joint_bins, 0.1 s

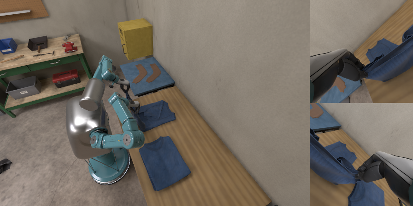R joints 144 39 -79 131 100 -99 93, 389 -119 1093, 1 0 -100, 100 0 1, 0, tips 17 40 125, 22 52 126, 4 43 124. L joints 140 39 -74 131 99 -102 92, 390 120 1094, 0 -1 -100, -100 1 0, 0, tips 15 -36 125, 22 -50 125, 4 -49 126. Torso joints 180. Base. Camera 268 -788 1924, 26 62 -75, 91 -40 -2

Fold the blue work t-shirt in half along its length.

128 127 128 129 129 128 130 0 128 128 128 128 128 128 128 128 128 128 129 128 130 128 128 129 0 128 128 128 128 128 128 128 128 128 128 128 128 128
